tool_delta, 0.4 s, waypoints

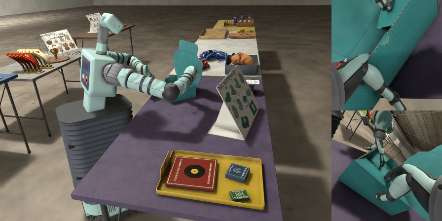R 61 624 1624, -9 97 24, -34 -26 90, 43, tips 13 11 104, 18 67 105, 4 67 105. L -87 696 1758, 1 100 0, -98 1 -22, 81, tips 12 31 89, 17 -111 90, 3 -110 91. Base. Camera 698, -3 43 90, 100 6 0

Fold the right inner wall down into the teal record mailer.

R500504520522501494501t500500500i500500500m500501501 L500500504500500500500t501500500m500500500 B500500500
